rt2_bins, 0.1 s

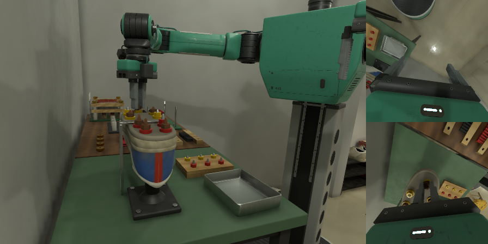R 641 -257 192, 1 0 -100, -99 -16 -1, 15. L 474 252 295, -1 0 -100, 0 100 0, 110. Camera 1001 299 286, -68 -70 -21, -72 69 4

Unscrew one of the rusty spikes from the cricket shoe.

0 128 128 128 128 129 173 255 128 128 128 128 128 128 0
